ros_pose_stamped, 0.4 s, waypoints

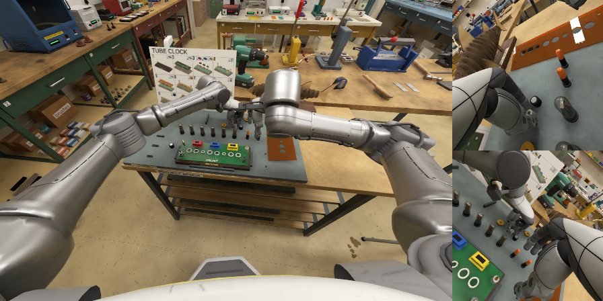R 566 -139 160, 0 0 -100, 100 -1 0, 61, tips 12 12 134, 25 89 135, 6 90 135, -11 91 131. L 726 -94 40, 0 0 -100, -32 95 0, 1, tips 17 -38 135, 17 -64 136, 7 -47 80, -11 -43 71. Base. Head -4 50. Camera 134 -7 554, 64 -4 -77, -7 -100 0
right_pose: {position: {x: 0.5661, y: -0.1394, z: 0.1598}, orientation: {x: -0.712, y: -0.702, z: -0.001, w: 0.002}}
right_gripper: {position: 0.0611}
right_thumb: {thumb_x: 0.0123, thumb_y: 0.0123, thumb_z: 0.1338}
right_index: {index_x: 0.0245, index_y: 0.0894, index_z: 0.1354}
right_middle: {middle_x: 0.0060, middle_y: 0.0896, middle_z: 0.1352}
right_ring: {ring_x: -0.0114, ring_y: 0.0907, ring_z: 0.1314}
left_pose: {position: {x: 0.7257, y: -0.0937, z: 0.0400}, orientation: {x: 0.161, y: -0.987, z: 0.001, w: 0.002}}
left_gripper: {position: 0.0010}
left_thumb: {thumb_x: 0.0165, thumb_y: -0.0384, thumb_z: 0.1346}
left_index: {index_x: 0.0169, index_y: -0.0640, index_z: 0.1355}
left_middle: {middle_x: 0.0071, middle_y: -0.0471, middle_z: 0.0797}
left_ring: {ring_x: -0.0105, ring_y: -0.0434, ring_z: 0.0705}
base: {forward: 0.0000, left: 0.0000, turn_left: 0.000}
head: {pan: -0.071, tilt: 0.868}

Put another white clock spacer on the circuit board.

right_pose: {position: {x: 0.5687, y: -0.1435, z: 0.1617}, orientation: {x: -0.696, y: -0.718, z: -0.001, w: 0.002}}
right_gripper: {position: 0.0610}
right_thumb: {thumb_x: 0.0126, thumb_y: 0.0119, thumb_z: 0.1339}
right_index: {index_x: 0.0246, index_y: 0.0897, index_z: 0.1353}
right_middle: {middle_x: 0.0060, middle_y: 0.0898, middle_z: 0.1352}
right_ring: {ring_x: -0.0115, ring_y: 0.0910, ring_z: 0.1314}
left_pose: {position: {x: 0.7253, y: -0.0930, z: 0.0460}, orientation: {x: 0.161, y: -0.987, z: 0.001, w: 0.002}}
left_gripper: {position: 0.0000}
left_thumb: {thumb_x: 0.0185, thumb_y: -0.0553, thumb_z: 0.1281}
left_index: {index_x: 0.0199, index_y: -0.0475, index_z: 0.1291}
left_middle: {middle_x: 0.0071, middle_y: -0.0472, middle_z: 0.0748}
left_ring: {ring_x: -0.0105, ring_y: -0.0434, ring_z: 0.0653}
base: {forward: 0.0000, left: -0.0001, turn_left: 0.000}
